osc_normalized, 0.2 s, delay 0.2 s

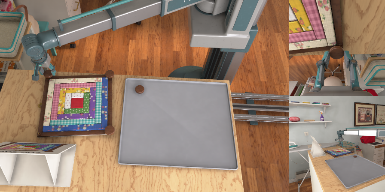R 826 404 60, -1 -16 -99, 100 0 -1, 42. Camera 373 1256 1220, -1 -54 -84, -100 -3 3

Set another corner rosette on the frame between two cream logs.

[0.005, 0.000, -0.002, 0.000, 0.000, 0.000, 0.32]
